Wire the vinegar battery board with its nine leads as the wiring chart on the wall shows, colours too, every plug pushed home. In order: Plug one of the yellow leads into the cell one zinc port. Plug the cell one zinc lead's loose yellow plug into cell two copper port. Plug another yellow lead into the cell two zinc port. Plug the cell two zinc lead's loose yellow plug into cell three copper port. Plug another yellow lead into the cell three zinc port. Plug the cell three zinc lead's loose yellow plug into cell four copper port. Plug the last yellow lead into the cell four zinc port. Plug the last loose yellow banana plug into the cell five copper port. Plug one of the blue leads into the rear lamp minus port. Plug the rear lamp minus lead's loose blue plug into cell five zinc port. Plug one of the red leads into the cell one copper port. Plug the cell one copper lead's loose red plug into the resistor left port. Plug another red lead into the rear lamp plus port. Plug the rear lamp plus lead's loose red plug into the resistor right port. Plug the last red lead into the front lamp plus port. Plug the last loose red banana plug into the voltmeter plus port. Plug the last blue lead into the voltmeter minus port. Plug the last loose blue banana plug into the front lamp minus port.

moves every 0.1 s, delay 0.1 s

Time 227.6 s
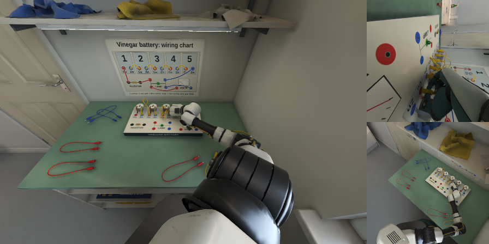C546 R488646414499566575400499499000t517536606i518557609m507545563r490543556l478542551e563607318 E450545

R502510498
hold
hold
R502504498t504522485i505478483
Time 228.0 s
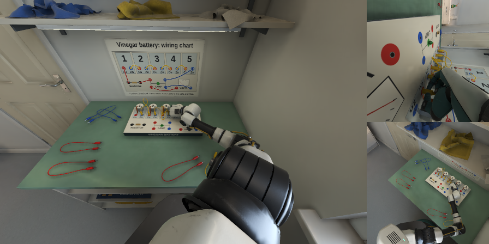C546 R488647414498566576400499499001t516536606i518557609m507545563r490543556l478542551e562608317 E450545

R502500498t503513494i503488491m500499504r500500503l501499503
R501499498t501499499i500502497m499500507r500497505
Rt501493500i499508499m499499510r500498509l501498507
R501498497t500491500i499509499r500498507
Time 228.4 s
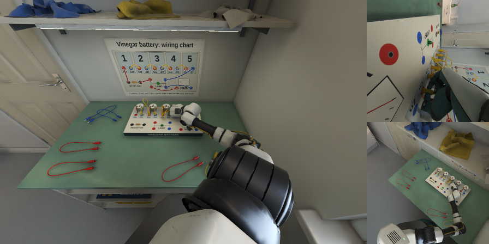C546 R489647413499567575400500499002t517535606i518559608m506544568r490541560l479540554e563607317 E450545

R500495496i499507500m500499504r500500506
R499492495t500498500i500502500m500500503r500500504l500500502
R498489493499501500500m500500501
R496480488497503502500r500500499
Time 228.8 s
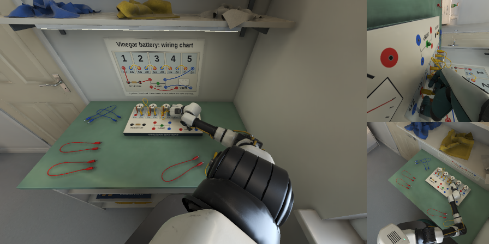C546 R489646412499567574400500499012t517528606i517567608m506543574r490540568l479539559e564606317 E450545

R492472484494507504500i500499500
R489472486489515508500
R487476490485523512500
R487479494484528514500
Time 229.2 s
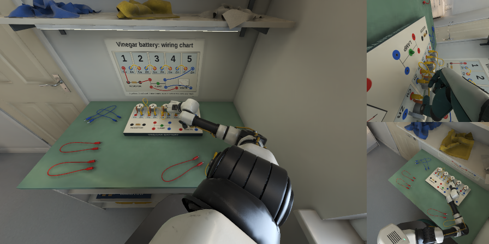C546 R486636406504575566402492516012t517528606i518566608m506543574r490540566l479539560e567602319 E450545

R488483496485529515500
R489484497488529517500
R490486497490529518500
R490486496492530518500
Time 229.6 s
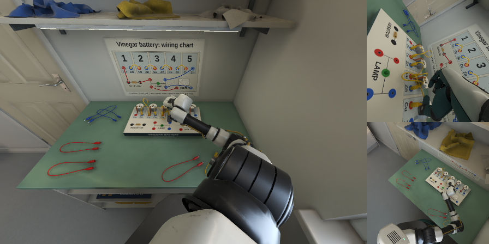C546 R482630404508589546420478557012t517528606i518566608m506543574r490540566l479539560e558609318 E450545

R490486496494529519500
R490486496496527518500
R491487496497523516500
R492488496499517512500
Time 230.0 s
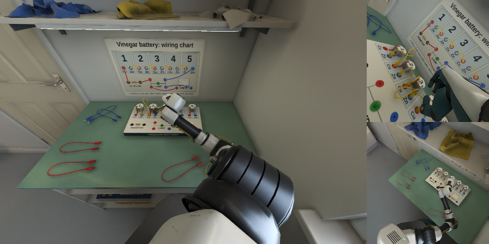C546 R477625403500593536457468584012t517528606i518566608m506543574r490540566l479539560e545617316 E450545

R494491497500511508500
R496495498
hold
R500498499500500500500
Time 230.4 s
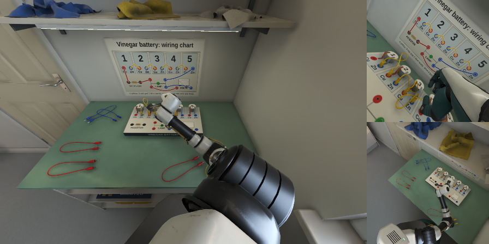C546 R475622402495593535472465589012t517528606i518566608m506543574r490540566l479539560e538620314 E450545

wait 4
R499499499
R499499500
hold
hold
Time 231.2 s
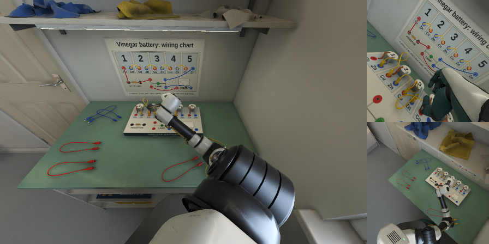C546 R475622402495593535472465589012t517528606i518566608m506543574r490540566l479539560e538620314 E450545

hold
B500502497
B500507490
B500514479
B501522467
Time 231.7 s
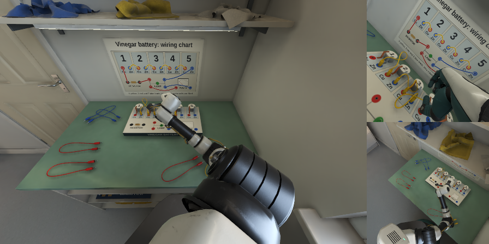C546 R475623402495594535472465590012t517528606i518566608m506543574r490540566l479539560e537620313 E450545

B502529456
B502536447
B502541439
B503546432
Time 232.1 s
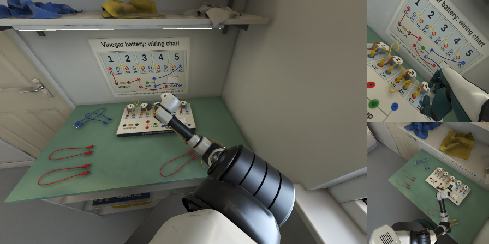C546 R474622401495593535472465589012t517528606i518566608m506543574r490540566l479539560e536621313 E449545

B504549427
B504552423
B505553421
B505553420
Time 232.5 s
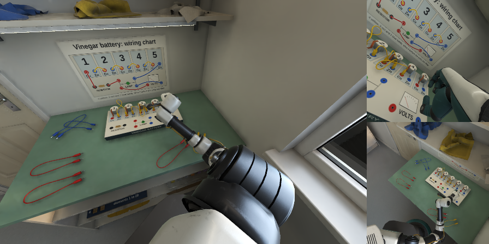C546 R475622402495593535472465589012t517528606i518566608m506543574r490540566l479539560e537620314 E449545

B505552421
B504549426
B503546431
R500500501 B503542437
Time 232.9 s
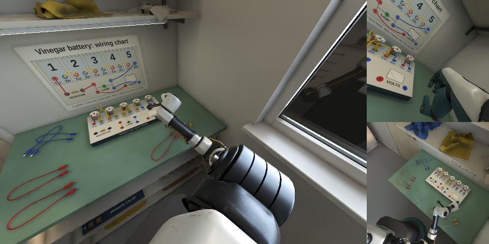C546 R475622403495593535472465589012t517528606i518566608m506543574r490540566l479539560e538620315 E450545

B502537444
B501530454
B501524464
B501516476
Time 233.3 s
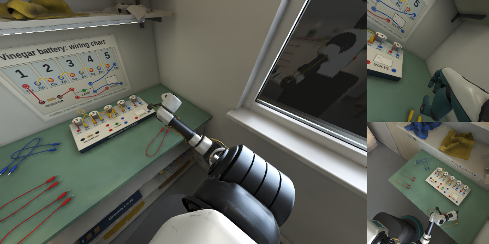C546 R475622403495593535472465589012t517528606i518566608m506543574r490540566l479539560e539620315 E450545

B500509487
hold
hold
hold
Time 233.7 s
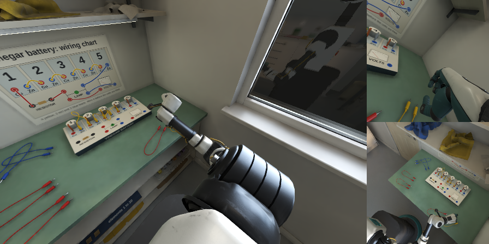C546 R476623403495593535472465589012t517528606i518566608m506543574r490540566l479539560e539620315 E450545

hold
hold
R500501498500504502500
R502506500500509504500
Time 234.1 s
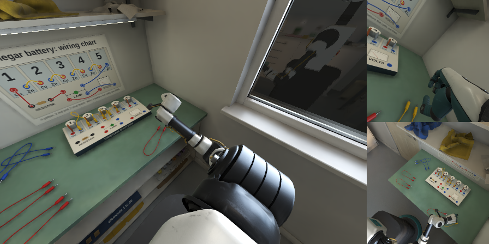C546 R475623402495594535472465589012t517528606i518566608m506543574r490540566l479539560e538620314 E450545

R504512500500518508500
R504513500500525512500
R504514500500531515500
R504513500500534515500
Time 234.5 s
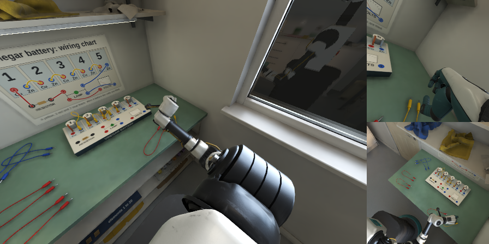C546 R476627403493593536498464593012t517528606i518566608m506543574r490540566l479539560e532624310 E450545

R503513500501535516500
R503513500501535516500
R503512500500534516500
R503512500500534516500
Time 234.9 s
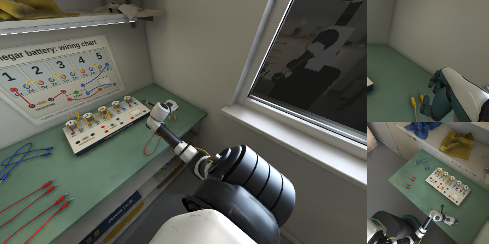C546 R478633403491591540551469581012t517528606i518566608m506543574r490540566l479539560e519626306 E450545

R503512499500535516500
R504513499500535516500
R503515499500533516500
R503516500500529514500
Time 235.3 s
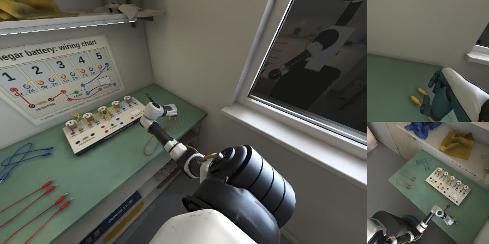C546 R480639404491589545588486545012t517528606i518566608m506543574r490540566l479539560e508623309 E450545

R502516499500518509500
R502514499500509504500
R501508498
R500501499
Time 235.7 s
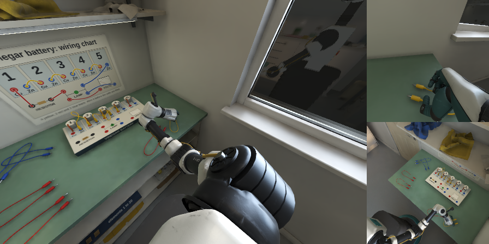C546 R481647404492588548599500517012t517528606i518566608m506543574r490540566l479539560e503619311 E450545

hold
hold
R498500503500499500500
R495503509500497500500
R491510515500496500500
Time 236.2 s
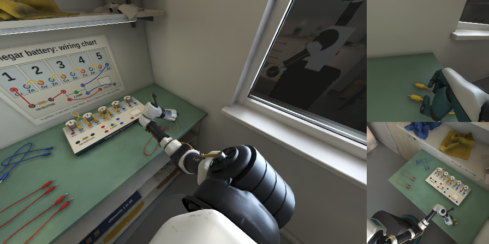C546 R480648405492588547599500517012t517528606i518566608m506543574r490540566l479539560e503619312 E450545

R490516518501495500500
R493518512
R496517503
R495510498
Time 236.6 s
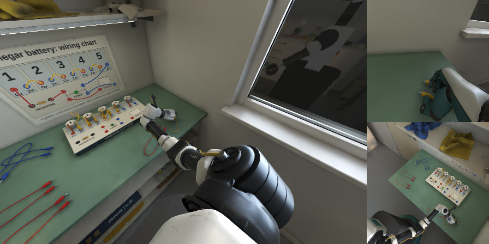C546 R477655411490588547597499523012t517528606i518566608m506543574r490540566l479539560e499615314 E450545

R493505496
R492502497
R494503497
R496503498
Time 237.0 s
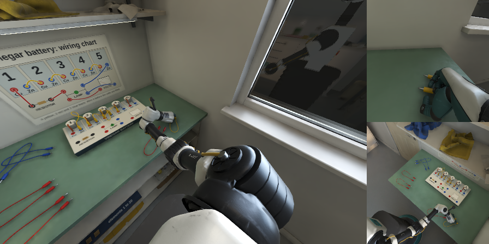C546 R474659411489587547597500523012t517528606i518566608m506543574r490540566l479539560e496615314 E450545

R499503498
R500501499
hold
hold
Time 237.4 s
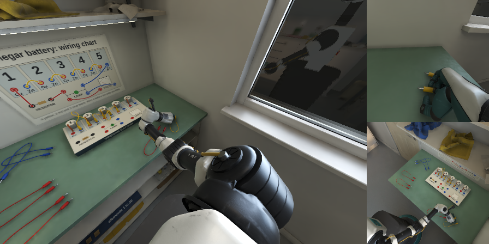C546 R473660411489587548597500523012t518528606i518566608m506543574r490540566l479539560e495614314 E450545

hold
Rt500500501
hold
hold
hold
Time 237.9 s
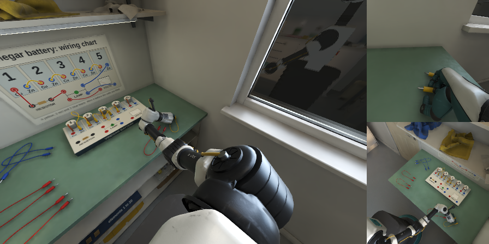C546 R473660411489587548597500523011t518528606i518566608m506543574r490540566l479539560e495614314 E450545

Rt500504500i500495500
hold
Rt500504500i501495500
Ri501495500
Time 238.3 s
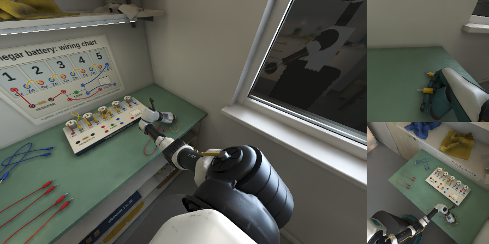C546 R473660411489587548597500523006t518532606i518562608m506543574r490540566l479539560e495614314 E450545

Ri500501500
hold
Rt500500499i500497499r500500499l500500499
Rt500504497i501492497m500500497r500500497l500500497
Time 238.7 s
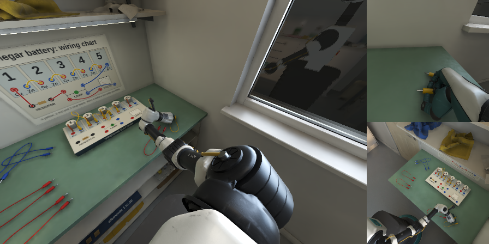C546 R473660411489587548597500523005t518533606i518562608m506543574r490540566l479539560e495614314 E450545

Rt501508496i502489495
Rt500507497i501492496m500500497r500500497l501500497
Rt500504499i501495499m500500497r500500497
Rt499502500i500497500m500500497r500500497l501501498
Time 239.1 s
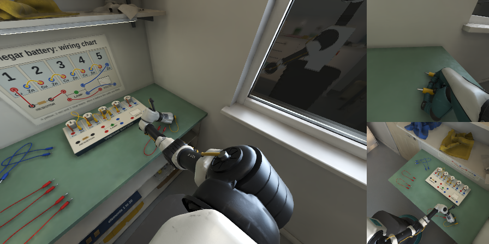C546 R473660411489587547597500523001t518534605i519557606m506543571r490540563l479539556e495614314 E450545

Rt500503499m500500497r500500497l500500498
Rt500504498i501496498m500500497r500500497l500500498
Rt500506497i501494497m500500497l500500498
Rt500508496i501492496m500500497r499501498l500501498
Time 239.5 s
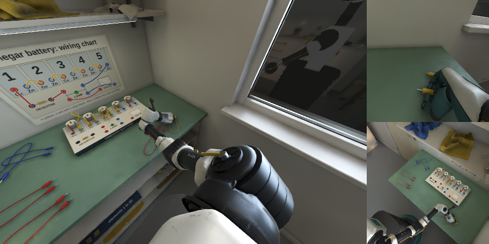C546 R473660411489587547597500523001t518534606i519558607m506543567r491540559l479540553e495614314 E450545

R500497499t501513493i502488493m500501498
R501494498i503487493m500501498l500501499
R501488499t501513493r500501499l500501499
R506478500t500509496i501491496m500501498
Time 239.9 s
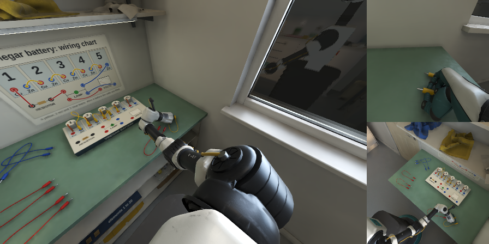C546 R473659411489588547597500523001t518535605i519557607m506544564r490541558l478541552e496614314 E450545

R515463501502500498500t500506498i501494498m500501499r500501499l500501499
R524452503504500496500r500501499
R531448504506500494500t500507497i501493497
R534449505507500492500t501509495i502491495r500502499
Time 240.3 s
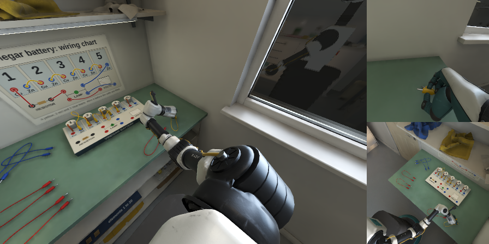C546 R480644412492586551597495523002t518534606i518557608m506545562r490542556l478542551e501616315 E450545

R535450505508501491500t501511494i502490494
R536449505509501490500t501510495
R535450504510501489500
R536450504511501488500
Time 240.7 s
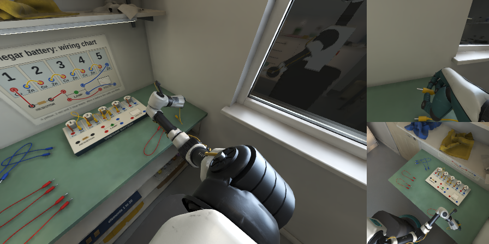C546 R496623415504580560596480521002t518535606i518557607m506545562r490543556l478542551e511617318 E450545

R535450505511500488500
R535451505510500489500t500507497i501493497
R535451505510501489500t500506497i501494497
R536451504510501489500
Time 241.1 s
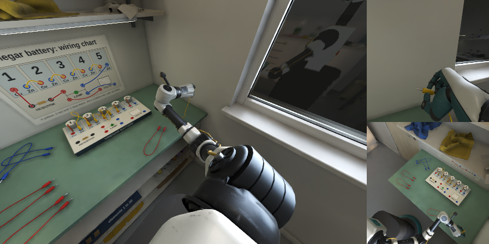C546 R511602418516568572591462516002t518535606i518557608m506545562r490543556l478542551e523615322 E450545

R535451504509501490500
R535451504508500492500
R532455504506500494500
R527461503505501495500
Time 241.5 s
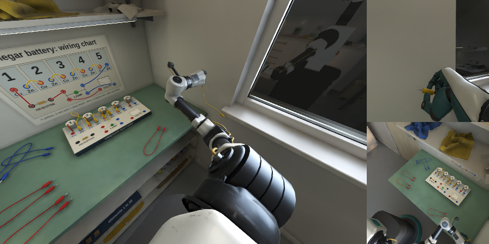C546 R526582421525556579585449510002t518534606i518557608m506545562r490543556l478542551e538608328 E450545

R519472502503501497500
R511483501502500498500
R504492500
hold
